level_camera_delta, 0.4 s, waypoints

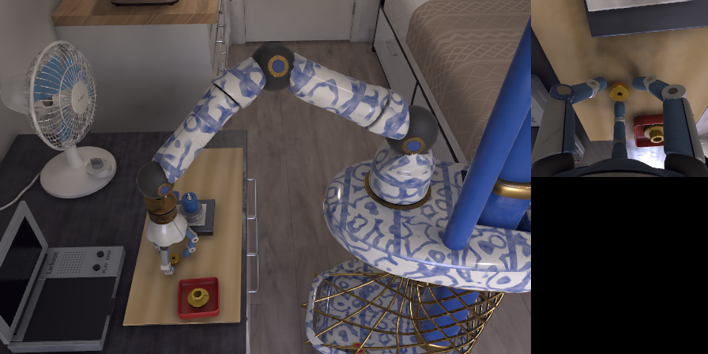R -224 888 666, 0 100 0, 84 0 -55, 43, tips 0 -30 146, 26 15 146, -25 15 146. Base. Camera 911, -1 69 73, 100 1 0

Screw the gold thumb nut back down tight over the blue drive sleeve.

R499500500500500500492t500504500i497498500m504498500 B500500500
